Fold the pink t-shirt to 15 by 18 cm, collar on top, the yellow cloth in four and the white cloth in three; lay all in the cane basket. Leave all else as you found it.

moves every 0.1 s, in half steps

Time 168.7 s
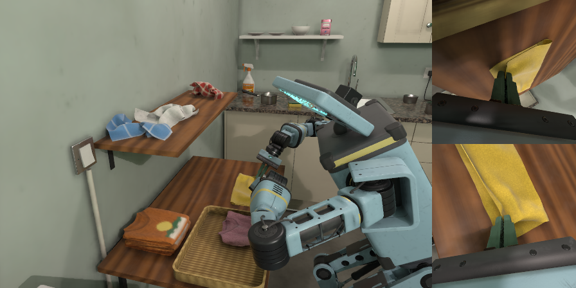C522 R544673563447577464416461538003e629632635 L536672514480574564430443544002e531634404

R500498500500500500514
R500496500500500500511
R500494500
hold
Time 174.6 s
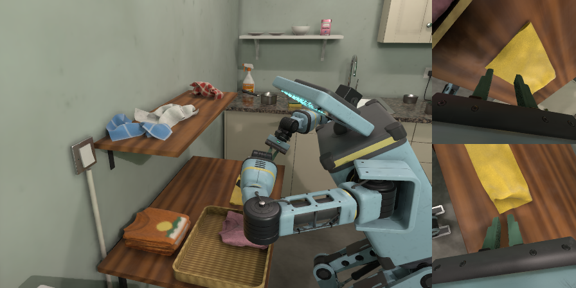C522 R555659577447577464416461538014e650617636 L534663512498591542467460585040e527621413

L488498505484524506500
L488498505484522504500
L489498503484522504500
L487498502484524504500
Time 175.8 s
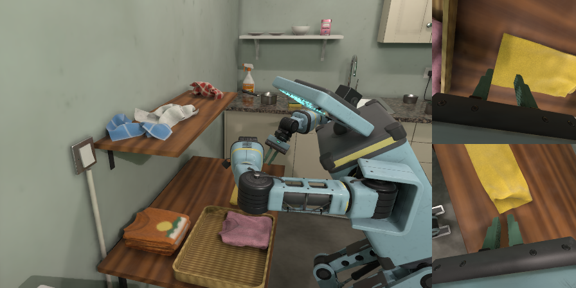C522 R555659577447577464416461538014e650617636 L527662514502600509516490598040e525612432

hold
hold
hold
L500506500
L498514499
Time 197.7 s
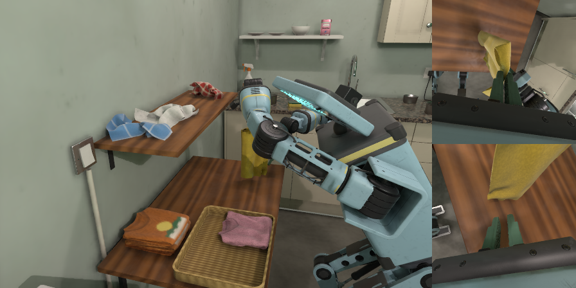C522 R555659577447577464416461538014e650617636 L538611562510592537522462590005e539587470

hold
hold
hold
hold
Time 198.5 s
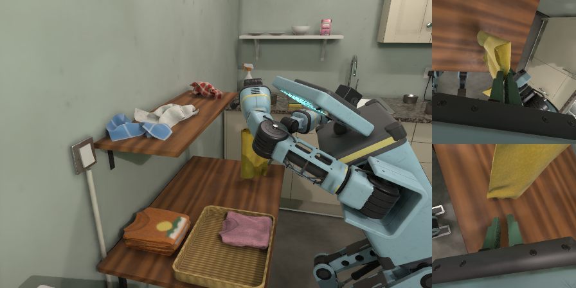C522 R555659577447577464416461538014e650617636 L538611562510592537522462590005e539587470

hold
L499502496498500501500
L499506489496500501500
L496512478493500502500
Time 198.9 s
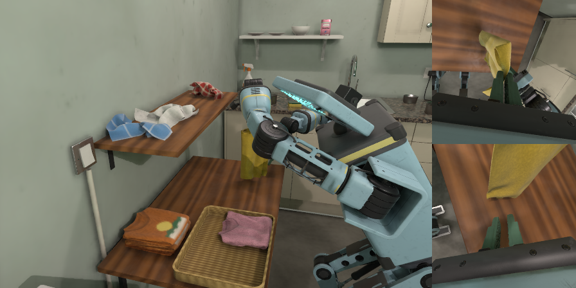C522 R555659577447577464416461538014e650617636 L538612560509593535523464591005e539587469

L493516467491500504500
L491520458487500502500
L493522454485500502500
L491522452484500504500
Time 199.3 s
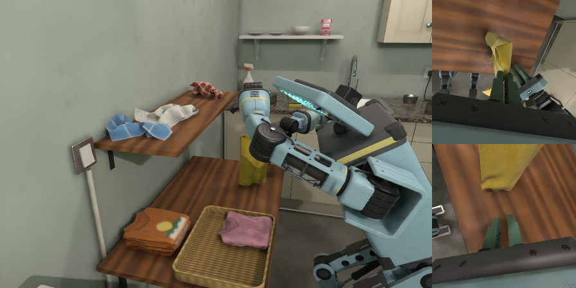C522 R555659577447577464416461538014e650617636 L536616551506596526523474594005e537588465

L490520449486500504500e489494468
L490520449487500502500
L491520452487500502500
L491524454487500502500
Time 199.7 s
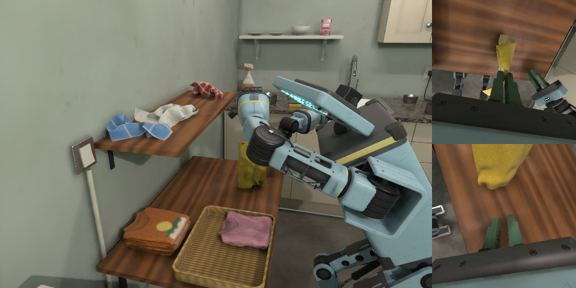C522 R555659577447577464416461538014e650617636 L533621540504599516524483596005e534588458

L490526455487500502500
L489530457489500503500
L491532460489500503500
L491532460489500503500
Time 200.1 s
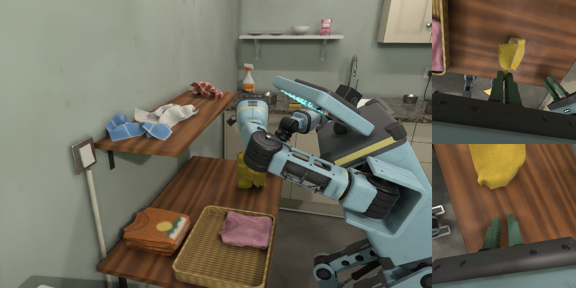C522 R555659577447577464416461538014e650617636 L531627531502600508524492597005e531590452

L491534460489500501500
L491534460489500501500e493506475
L492534462489500503500
L492534464491500504500
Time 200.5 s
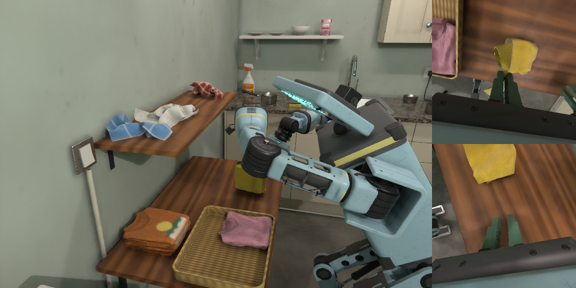C522 R555659577447577464416461538014e650617636 L529635522500600500524500597005e529592447

L492536464491500502500
L490536462489500501500
L490536462489500501500
L490534462491500504500
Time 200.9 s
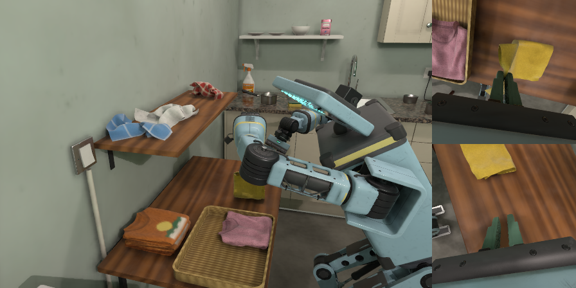C522 R555659577447577464416461538014e650617636 L527643514498600493524507597005e528595442

L491532460491500504500
L491528460491500502500
L489528459491500502500
L490524462491500502500
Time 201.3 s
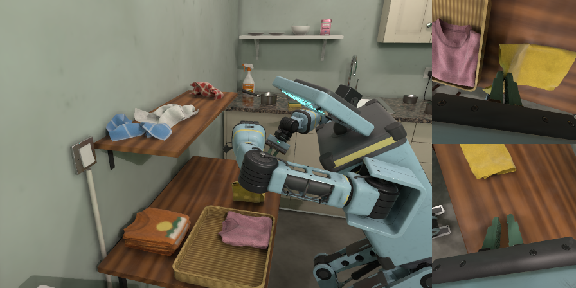C522 R555659577447577464416461538014e650617636 L525649505496599487524514596005e526598436

L491520466491500502500e500498479
L495514476
L496506484
L498504493498500499500
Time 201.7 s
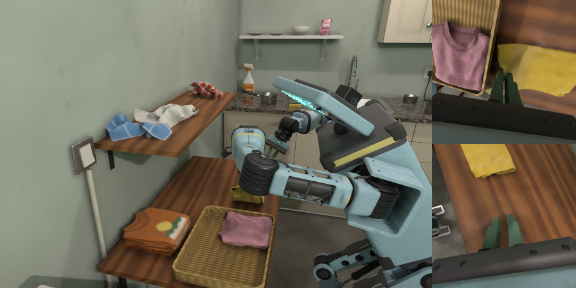C522 R555659577447577464416461538014e650617636 L524652500496599484524517596005e526598433

hold
hold
hold
L503498505
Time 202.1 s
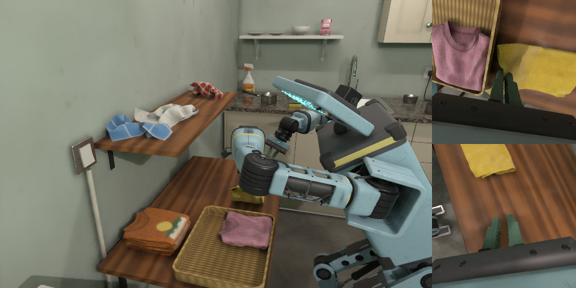C522 R555659577447577464416461538014e650617636 L524652501496598483524518596005e526598433

L503496511
L505494520
L507494527499500502500
L508496536
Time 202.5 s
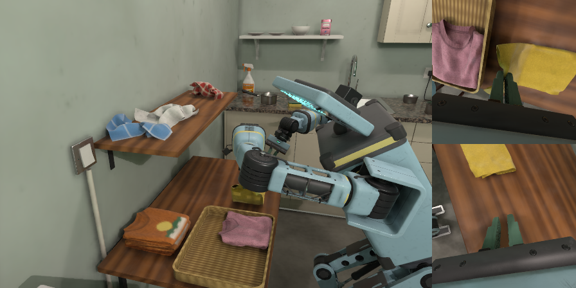C522 R555659577447577464416461538014e650617636 L525651505495598483524518595005e527598437

L507496540498502501500
L509498540
L509500540498500501500
L509506540498500501500
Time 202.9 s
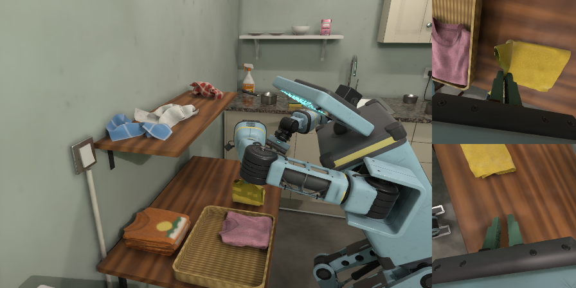C522 R555659577447577464416461538014e650617636 L527650514495598481524520595005e528598447

L509510540498500501500
L507514540496500501500
L507516540496500501500
L508518538498500501500e513502541
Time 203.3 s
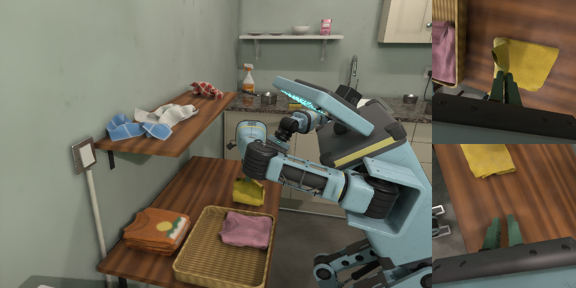C522 R555659577447577464416461538014e650617636 L529654523494597478524523594005e530599457

L506520535498500501500
L506522535498500501500
L507526533498500501500
L505528533
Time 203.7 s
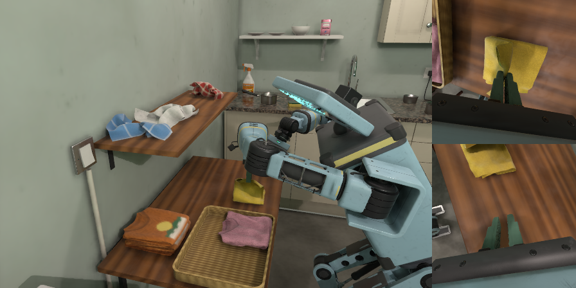C522 R555659577447577464416461538014e650617636 L530659531494597476524525594005e533602466

L506530531498500501500
L505532526
L505532524498502501500
L506532521
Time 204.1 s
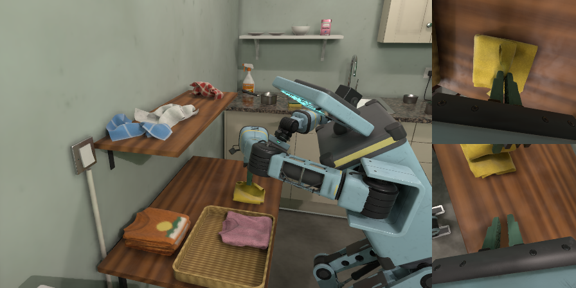C522 R555659577447577464416461538014e650617636 L531666536493596474524527593005e536606473

L505528518
L501520511e504522514
L500512506e502524509
L501506502499500502500
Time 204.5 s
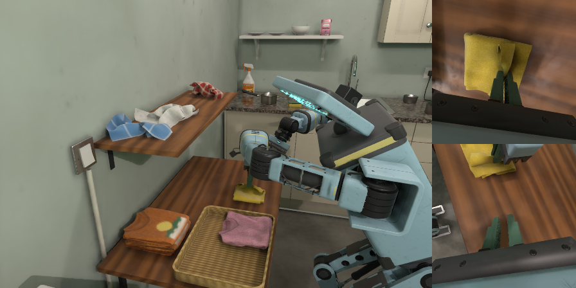C522 R555659577447577464416461538014e650617636 L532670539493596474524527593005e538611476

hold
hold
hold
L498500499499498498514
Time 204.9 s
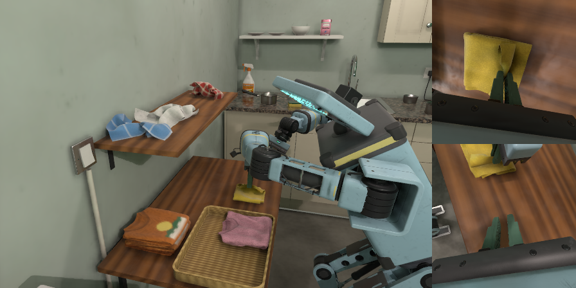C522 R555659577447577464416461538014e650617636 L532670539492596474524527593005e538611476

L498500499499500498509
L500500500500500500500
hold
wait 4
L499500502
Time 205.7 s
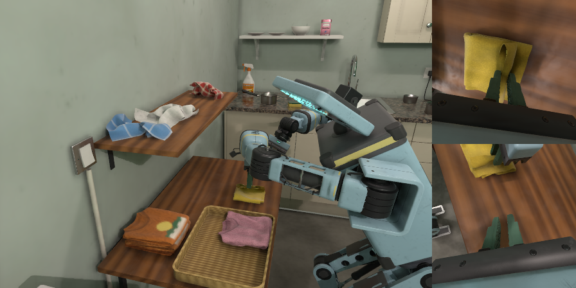C522 R555659577447577464416461538014e650617636 L532670539493596474524527593014e538611476

L498500506501500498500e502508501
L501502511503498497500e501518502
L504502516507498496500e500518500
L505502520509500498500e501516502
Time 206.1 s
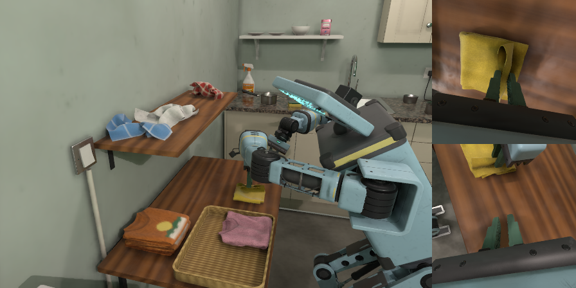C522 R555659577447577464416461538014e650617636 L532670541495597476523524594014e538614477

L504502522509500498500e503516503
L508502523509500498500e504518507
L506500523509500498500e504514507
L505500520509500498500e503512505
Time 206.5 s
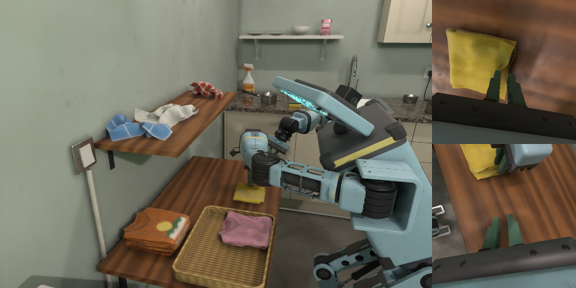C522 R555659577447577464416461538014e650617636 L533670545496598482524518595014e539617478

L503494518509500496500
L502486513509500496500
L502476509509500498500e495480490
L501468504509500498500
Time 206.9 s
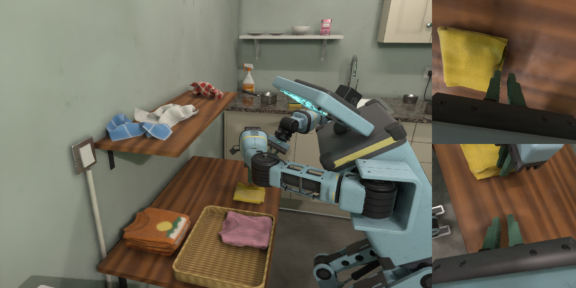C522 R555659577447577464416461538014e650617636 L534667548498599489524511596014e538616478

L501462498509500498500
L499470496507500498500
L499484498504500499500
hold
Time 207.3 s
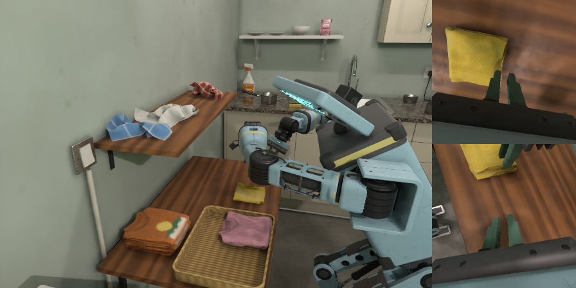C522 R555659577447577464416461538014e650617636 L534661548499600495524505597014e537614475

hold
L500500494500500500530
L498500485502500499500
L496500472504500499500
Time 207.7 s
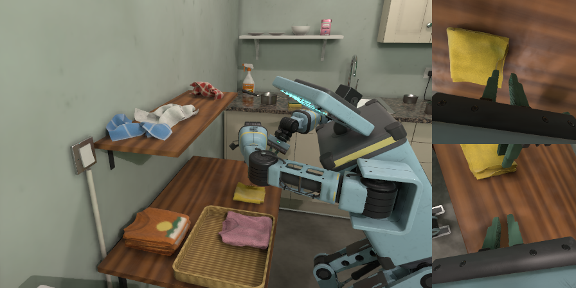C522 R555659577447577464416461538014e650617636 L534661547499600495524505597027e535614473

L494500463507500498500
L494500455509500498500
L492500448509498498500
L490500447509498496500e476506433
